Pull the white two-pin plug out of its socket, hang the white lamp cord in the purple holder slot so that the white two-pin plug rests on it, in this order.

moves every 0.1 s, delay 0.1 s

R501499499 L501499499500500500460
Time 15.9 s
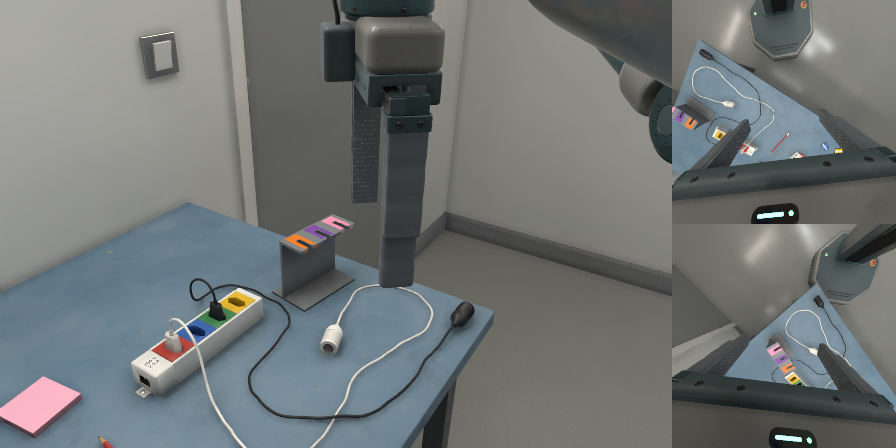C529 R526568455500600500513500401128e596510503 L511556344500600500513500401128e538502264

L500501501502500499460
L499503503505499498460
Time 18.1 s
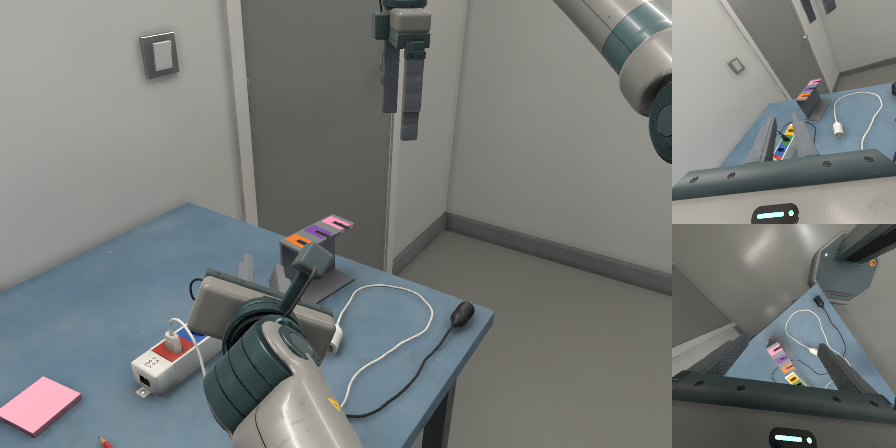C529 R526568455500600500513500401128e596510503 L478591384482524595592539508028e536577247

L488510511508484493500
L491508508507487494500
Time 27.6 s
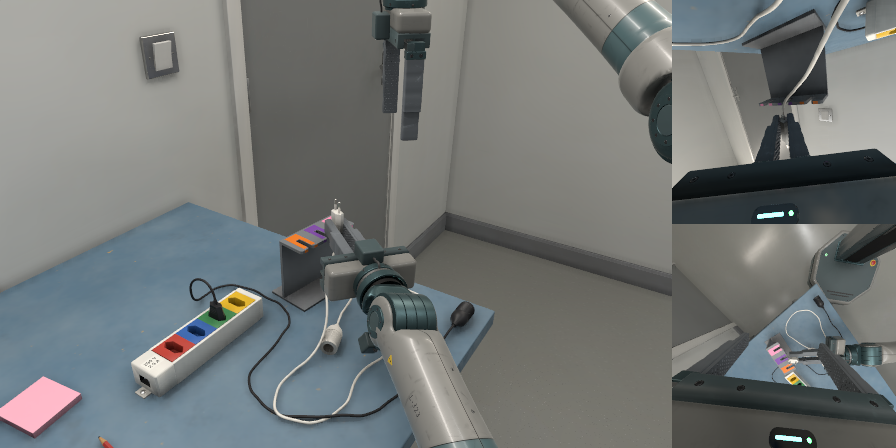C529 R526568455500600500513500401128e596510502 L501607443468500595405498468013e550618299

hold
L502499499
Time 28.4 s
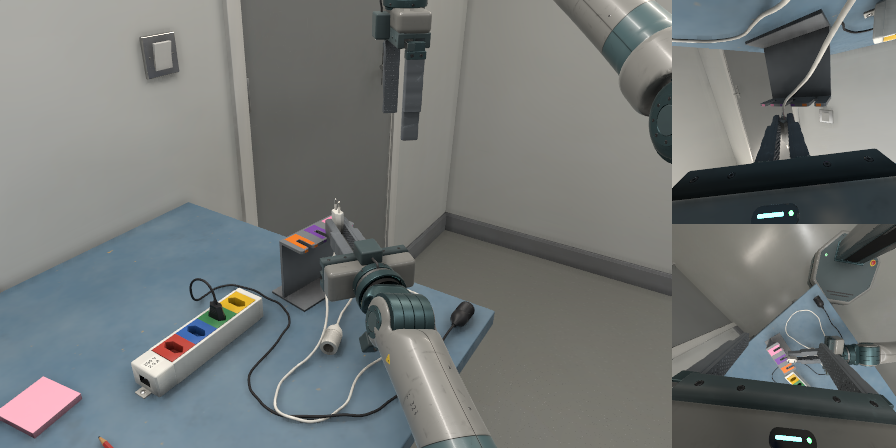C529 R526568455500600500513500401128e596510502 L501608444469500595405500469013e550618300

L493502508
L492502508
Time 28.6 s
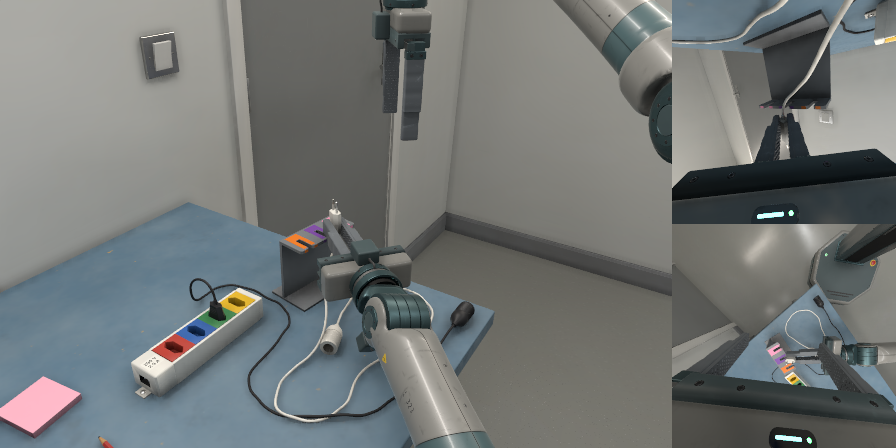C529 R526568455500600500513500401128e596510502 L499608445469500595405500469013e549617301

L491500509
L490499509
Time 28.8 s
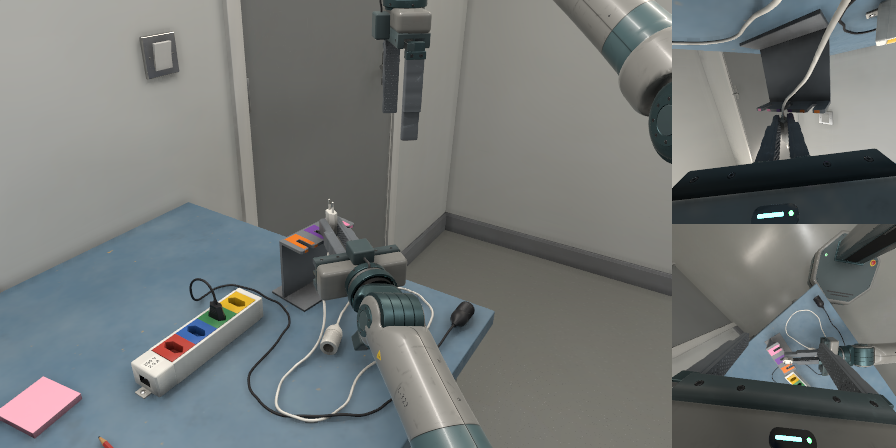C529 R526568455500600500513500401128e596510502 L498609447469500595405500469013e548615303

L491498509
L491499508
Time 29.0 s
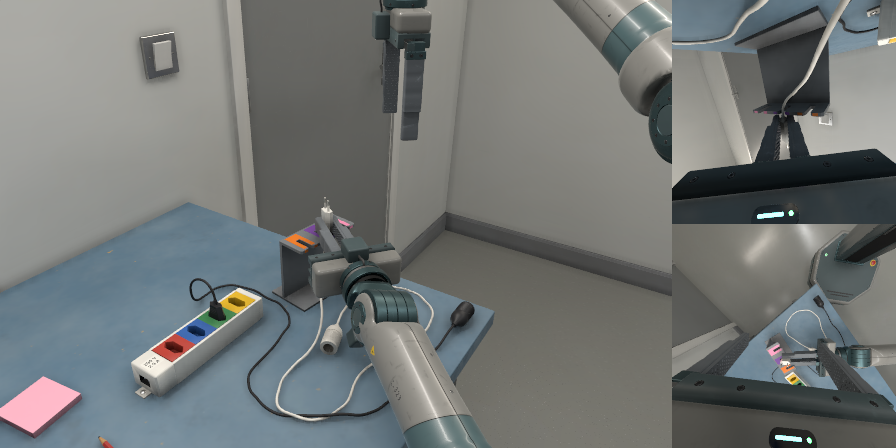C529 R526568455500600500513500401128e596509502 L496609449469499595405500469013e547613305

L493499506
L495500504
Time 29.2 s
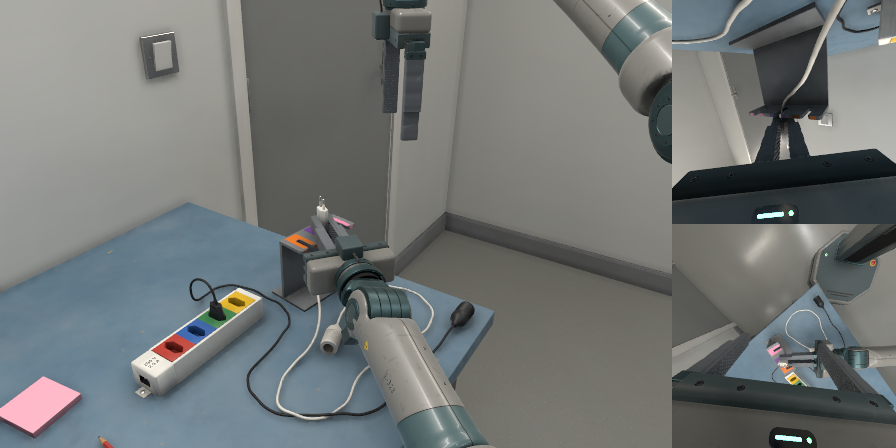C529 R526568455500600500513500401128e596509502 L494609450469499595405500469013e546611307

L498501502500499500500
L500501500
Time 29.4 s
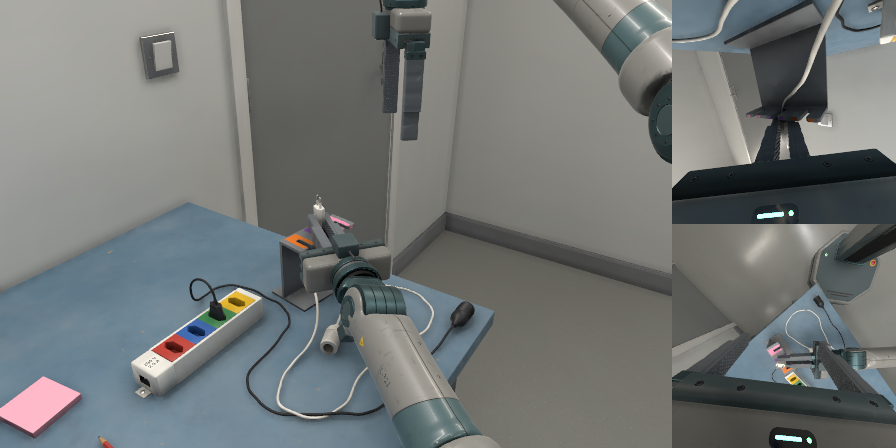C529 R526568455500600500513500401128e596509502 L493609452469500595405500469013e545609308

hold
hold
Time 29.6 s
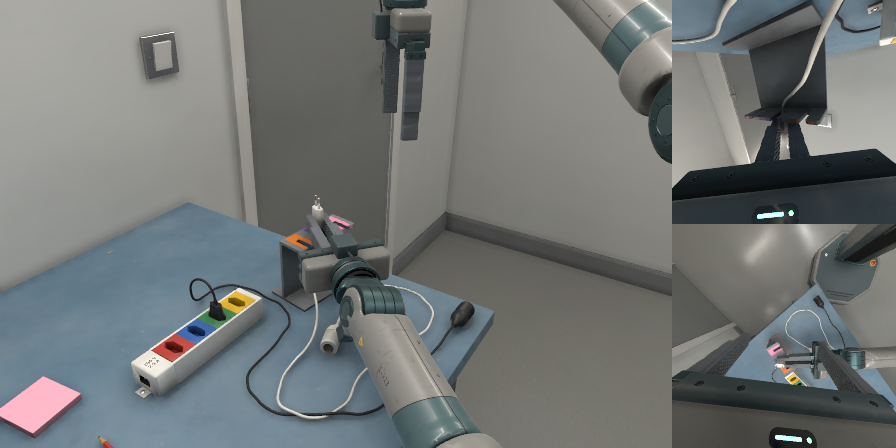C529 R526568455500600500513500401128e596509502 L492610452468500595405500468013e546610309

hold
L501499499500500500510
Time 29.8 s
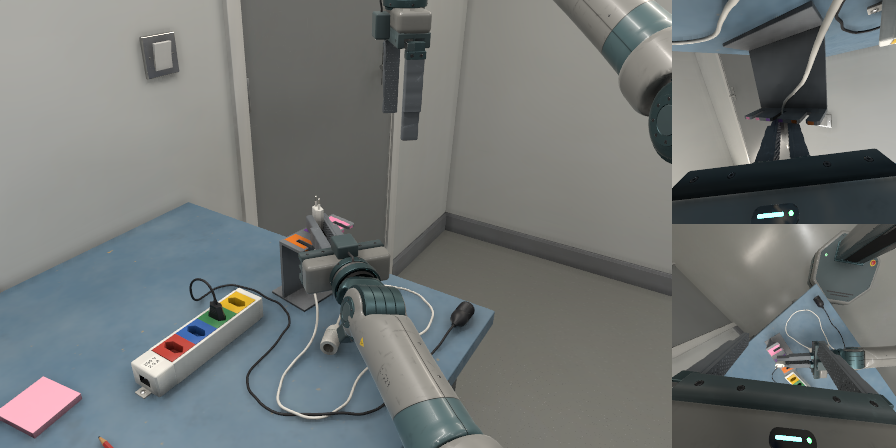C529 R526568455500600500513500401128e596509502 L492610452468500595405500468013e546610309

L501499499500500500506
hold
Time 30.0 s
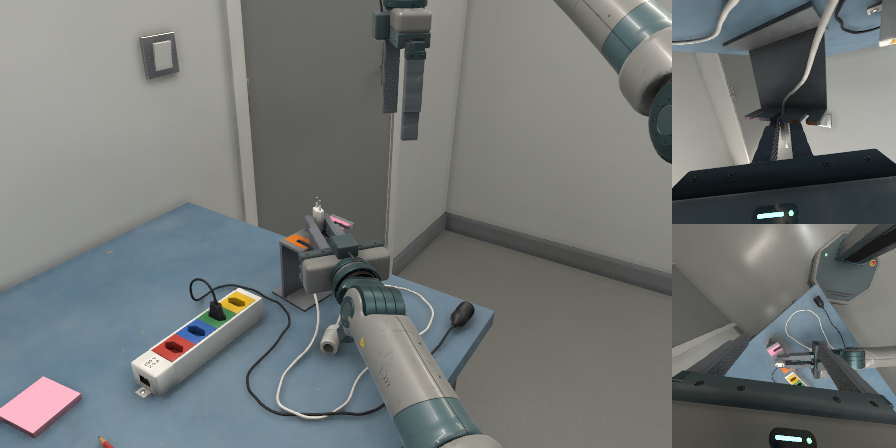C529 R526568455500600500513500401128e596509502 L492610452468500595405500468022e546610309

hold
L502498499500500500523
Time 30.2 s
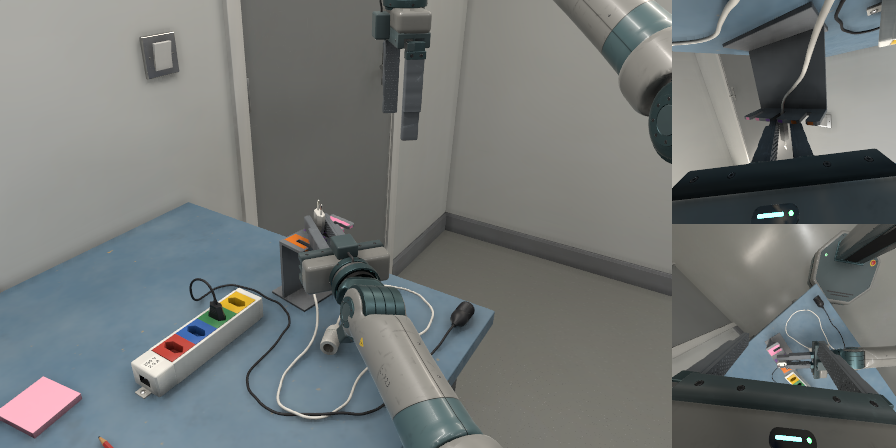C529 R526568455500600500513500401128e596509502 L492610452468500595405500468019e546610309

hold
hold
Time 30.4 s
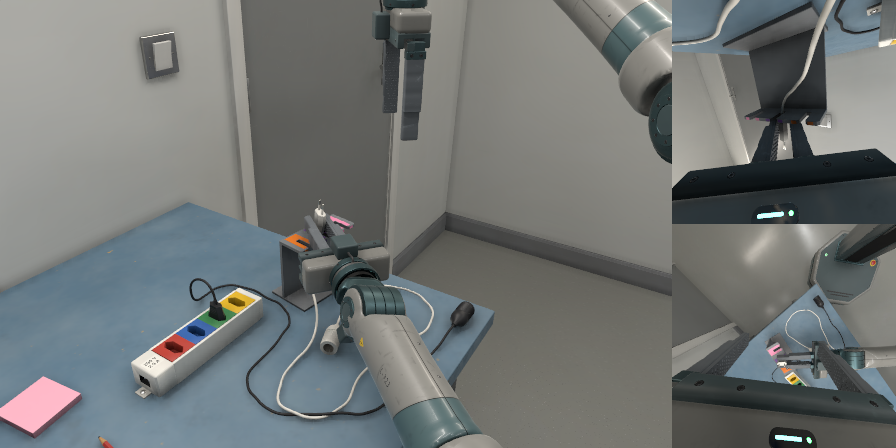C529 R526568455500600500513500401128e596510502 L492610452468500595405500468039e546610309

hold
L502498498500500500526
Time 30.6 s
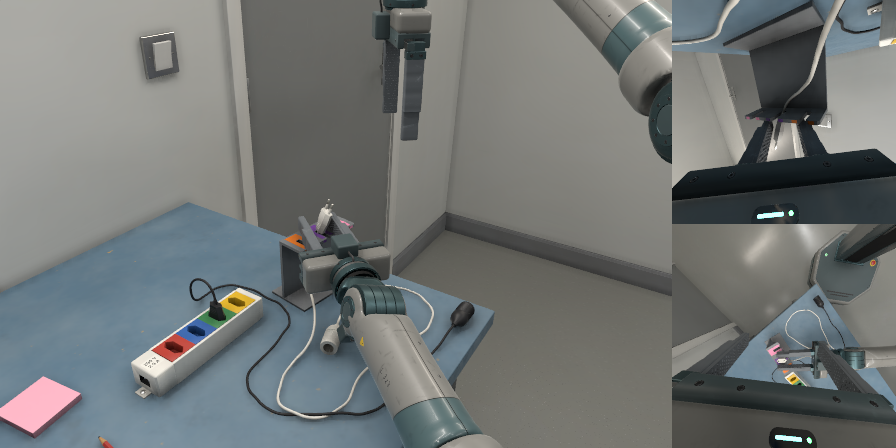C529 R526568455500600500513500401128e596510502 L492610452468500595405500468042e546610309

L502497496
L504495490
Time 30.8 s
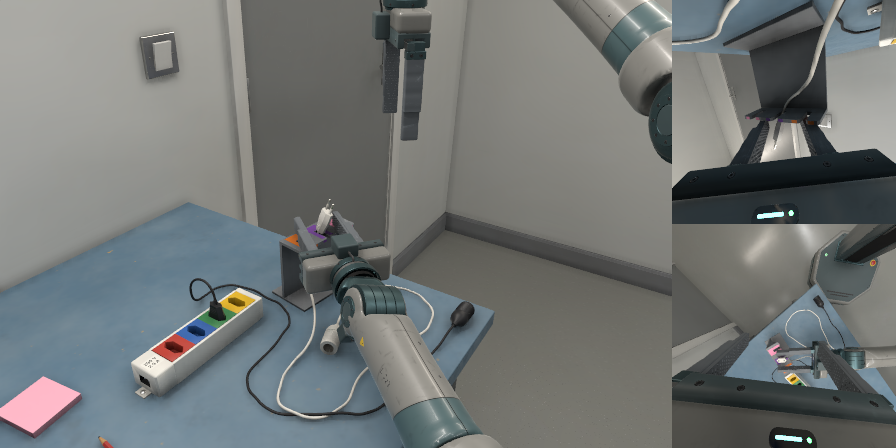C529 R526568455500600500513500401128e596510502 L492610452468500595405500468068e546610308

L506492482
L510488472
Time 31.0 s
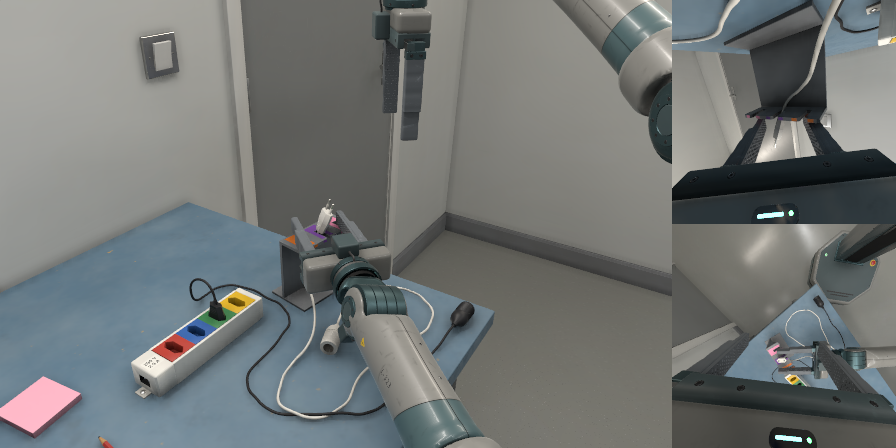C529 R526568455500600500513500401128e596510502 L493609451468500595405500468068e546610307

L513483463
L514481458
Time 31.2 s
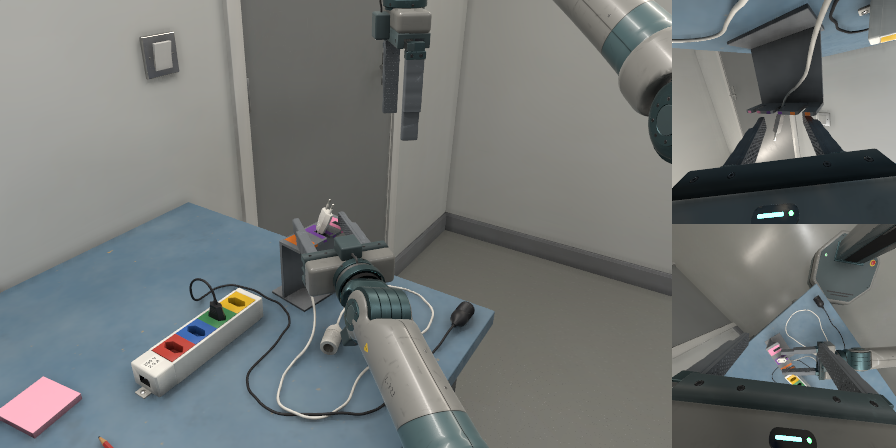C529 R526568455500600500513500401128e596510502 L494608447468500595405500468068e546612303

L515481457
L513484463
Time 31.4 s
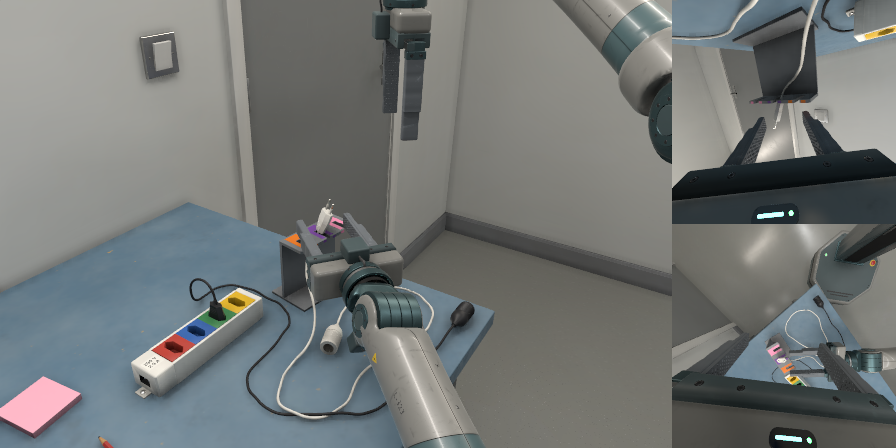C529 R526568455500600500513500401128e596510502 L496605439468500595405500468068e547615296

L510487472
L507491483e496496482
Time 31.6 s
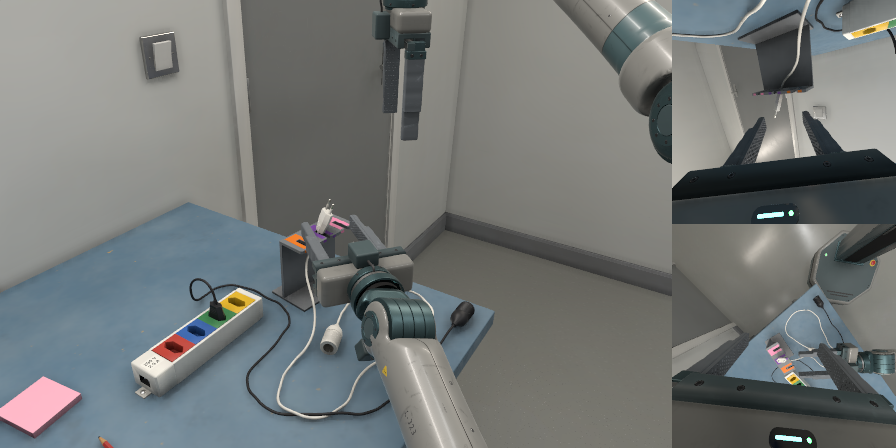C529 R526568455500600500513500401128e596510502 L499602432468500595405500468068e548617289

Le496495491
hold
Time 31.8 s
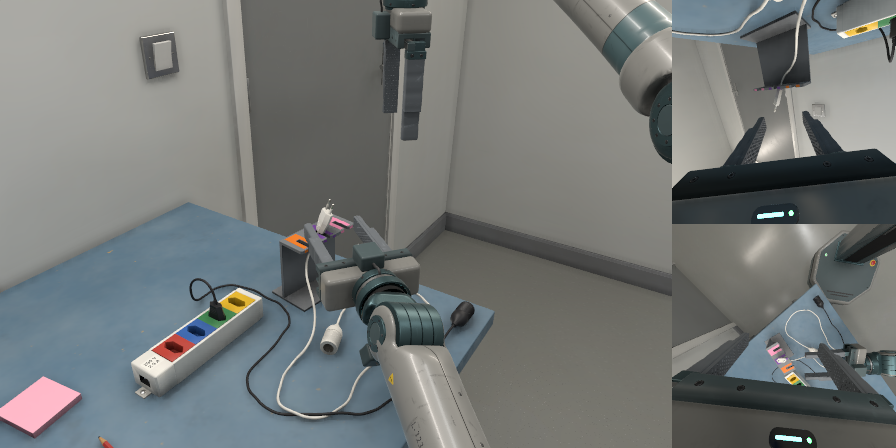C529 R526568455500600500513500401128e596510502 L500600428468500595405500468068e548616285

hold
L501499498
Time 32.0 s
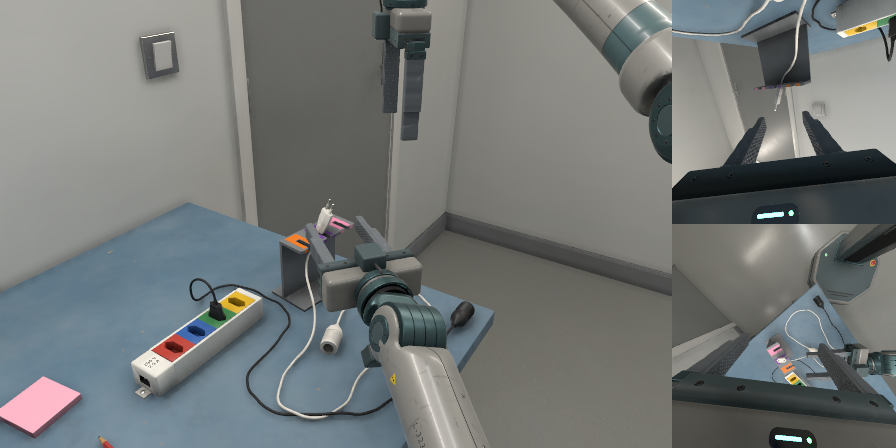C529 R526568455500600500513500401128e596510502 L500600428468500595405500468068e547616285

hold
hold
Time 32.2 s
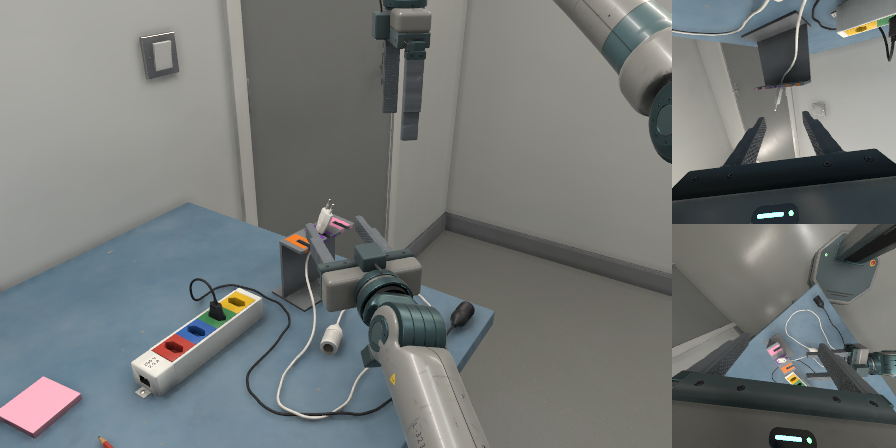C529 R526568455500600500513500401128e596510502 L500600428468500595405500468068e547616285

hold
hold
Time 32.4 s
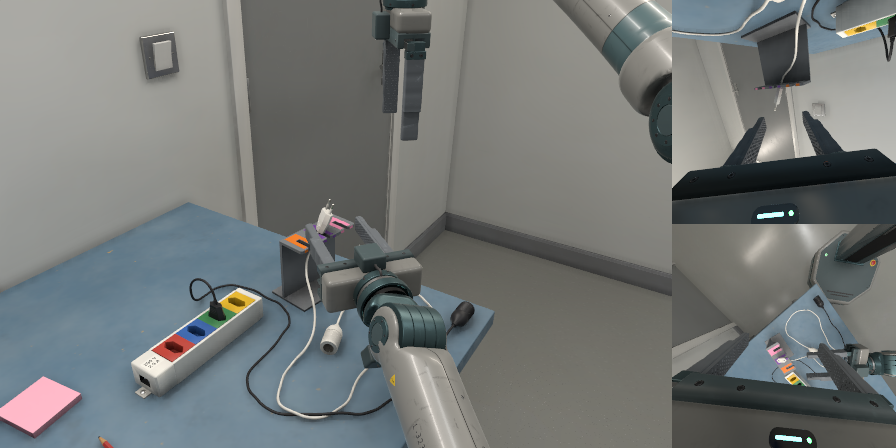C529 R526568455500600500513500401128e596510502 L500600428468500595405500468068e547616284

hold
hold
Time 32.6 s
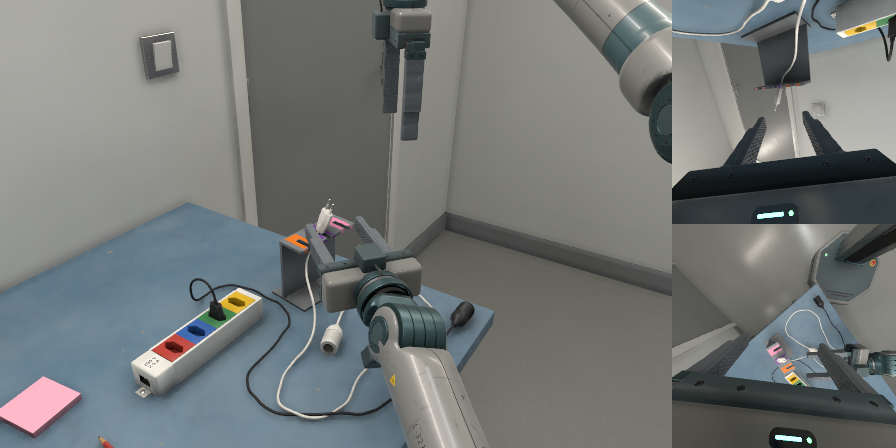C529 R526568455500600500513500401128e596510502 L500600428468500595405500468068e547616284

hold
hold
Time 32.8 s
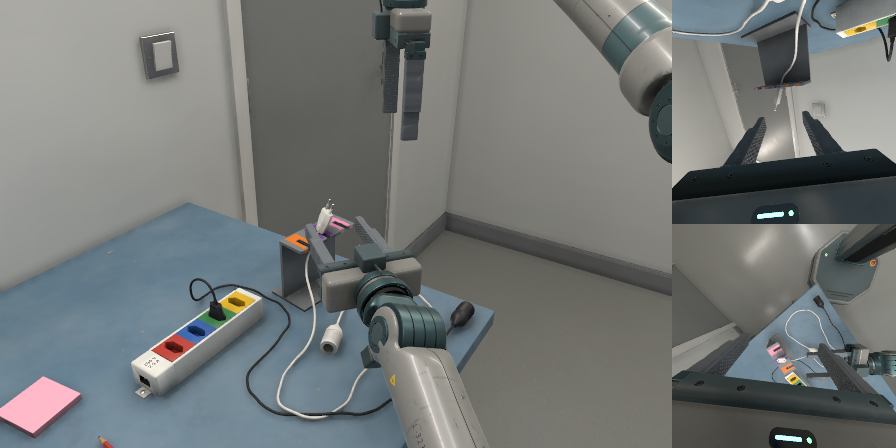C529 R526568455500600500513500401128e596510502 L500600428468500595405500468068e547616284

hold
hold
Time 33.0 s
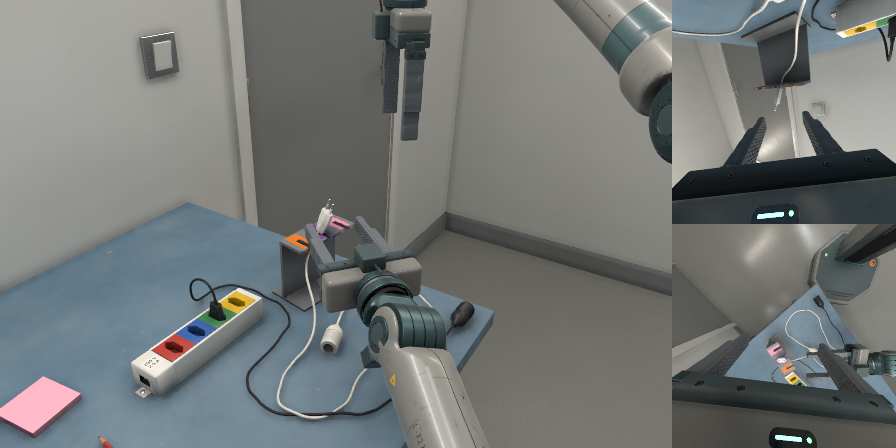C529 R526568455500600500513500401128e596510502 L500600428468500595405500468068e547616284

done
